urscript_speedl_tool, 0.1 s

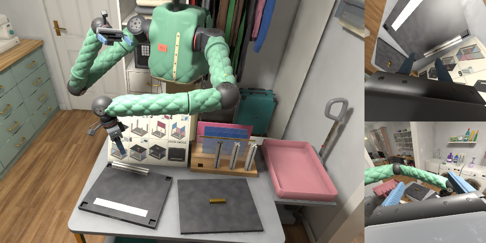R -264 364 1062, 58 7 -81, -79 -20 -58, 110. L -232 733 777, 27 96 -12, -44 23 87, 52. Base. Camera 1767, 3 59 80, 100 -5 0

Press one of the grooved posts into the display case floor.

speedl(in_tool([-0.002, 0.003, -0.002, 0.00, 0.00, 0.00]), a=5) # right
rq_move(0) # right
speedl(in_tool([0.001, 0.043, 0.006, 0.06, -0.29, 0.64]), a=5) # left
rq_move(133) # left
set_base([0.000, 0.000, 0.00])
